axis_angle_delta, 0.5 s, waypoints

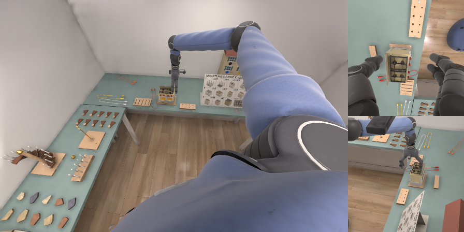R 887 -481 222, 1 0 -100, -82 57 -1, 118, tips 0 -71 177, 15 70 178, -15 69 178. Base. Camera 124 -45 937, 53 -29 -80, -49 -87 0

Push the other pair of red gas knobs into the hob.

position: -1.2 -1.3 0.3; rotation: 0.16 0.99 0.06 0.4; gripper: 11.8; thumb: 0.0 0.0 0.0; index: 0.0 0.0 0.0; middle: 0.0 0.0 0.0
base: 0.0 0.0 0.0
